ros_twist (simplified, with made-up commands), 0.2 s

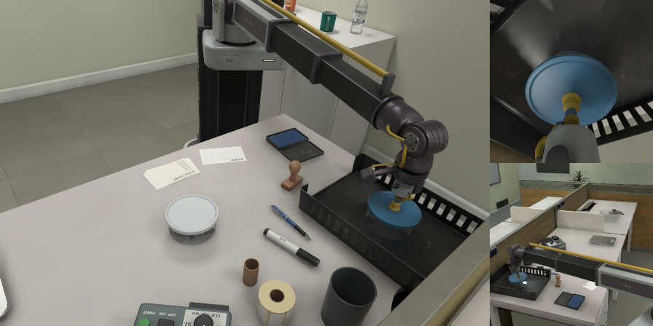R 913 260 55, 0 0 -100, -97 -23 0, 0. Camera 1437 -188 599, -79 15 -60, 14 99 6

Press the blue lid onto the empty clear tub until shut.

twist: {linear: {x: 0.000, y: 0.000, z: 0.000}, angular: {x: 0.00, y: 0.00, z: 0.00}}
gripper: {position: 0.000}
